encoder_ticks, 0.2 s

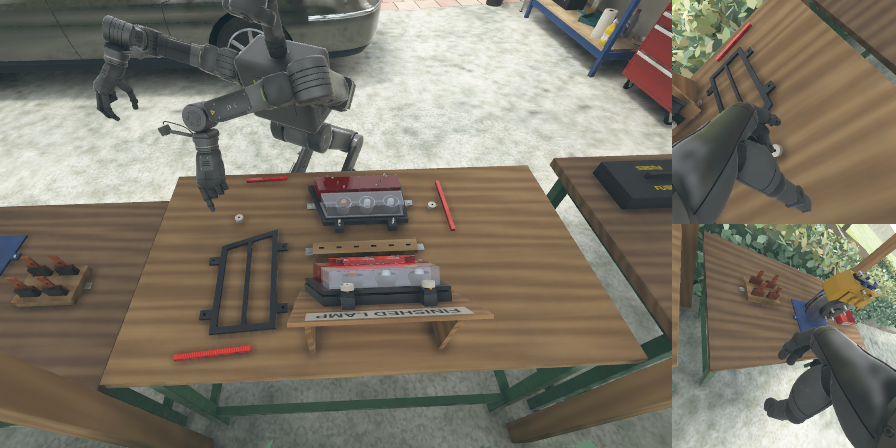R joints 140 79 -97 120 86 -90 48, 433 -358 207, -1 0 -100, 99 -14 -1, 55, tips 15 12 124, 23 81 125, 6 81 125, -10 41 66, -21 39 60. L joints 135 14 -119 97 99 -74 105, 515 39 96, -19 -13 -97, -84 -49 23, 72, tips 15 12 123, 15 -106 124, 6 -44 74, -10 -41 66, -21 -39 60. Torso joints 175. Base. Camera 962 675 783, -56 -29 -77, -45 89 -1
3644,2946,945,3416,3022,1022,2592,55,15,12,124,23,81,125,6,81,125,-10,41,66,-21,39,60,3589,2211,690,3150,3175,1205,3248,72,15,12,123,15,-106,124,6,-44,74,-10,-41,66,-21,-39,60,175,0,0,2048

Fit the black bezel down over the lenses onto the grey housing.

3644,2945,945,3416,3022,1022,2592,54,15,12,124,24,82,125,6,82,125,-10,41,66,-21,39,60,3582,2249,692,3165,3133,1237,3144,63,15,3,125,15,-98,126,6,-44,74,-10,-40,66,-21,-39,60,175,0,0,2048
